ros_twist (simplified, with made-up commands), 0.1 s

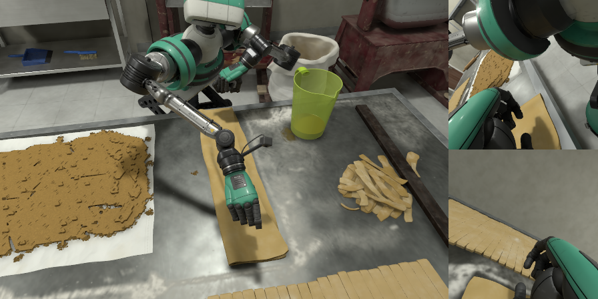R 717 -576 101, 45 -15 -88, 59 -69 42, 13, tips 17 27 107, 17 66 108, 7 43 74, -10 40 66, -22 39 59. L 325 -137 90, -1 -14 -99, 66 74 -11, 13, tips 18 -27 106, 18 -67 107, 6 -43 75, -10 -40 66, -22 -39 59. Camera 901 -980 783, -41 59 -70, 82 57 -1

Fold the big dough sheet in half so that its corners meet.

right_twist: {linear: {x: 0.000, y: 0.000, z: 0.000}, angular: {x: 0.00, y: 0.00, z: 0.00}}
right_gripper: {position: 0.013}
right_thumb: {thumb_x: 0.000, thumb_y: 0.000, thumb_z: 0.000}
right_index: {index_x: 0.000, index_y: 0.000, index_z: 0.000}
right_middle: {middle_x: 0.000, middle_y: 0.000, middle_z: 0.000}
right_ring: {ring_x: 0.000, ring_y: 0.000, ring_z: 0.000}
right_little: {little_x: 0.000, little_y: 0.000, little_z: 0.000}
left_twist: {linear: {x: -0.001, y: 0.000, z: 0.004}, angular: {x: 0.02, y: -0.02, z: -0.04}}
left_gripper: {position: 0.013}
left_thumb: {thumb_x: 0.000, thumb_y: 0.000, thumb_z: 0.000}
left_index: {index_x: 0.000, index_y: 0.000, index_z: 0.000}
left_middle: {middle_x: 0.000, middle_y: 0.000, middle_z: 0.000}
left_ring: {ring_x: 0.000, ring_y: 0.000, ring_z: 0.000}
left_little: {little_x: 0.000, little_y: 0.000, little_z: 0.000}
